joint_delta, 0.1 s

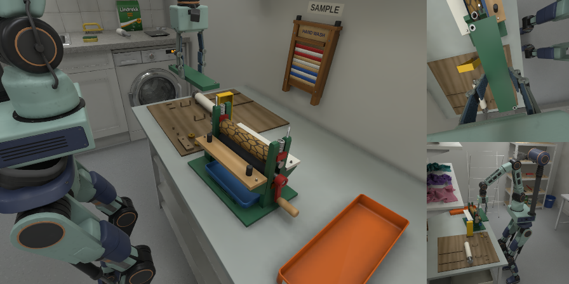R joints -28 13 -21 117 6 52 90, 430 60 285, 0 0 -100, -100 -5 0, 57. Torso joints 396. Base. Camera 121 -639 519, 41 72 -56, 88 -48 1

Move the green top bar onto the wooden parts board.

R466509516503500488555491 B500500500
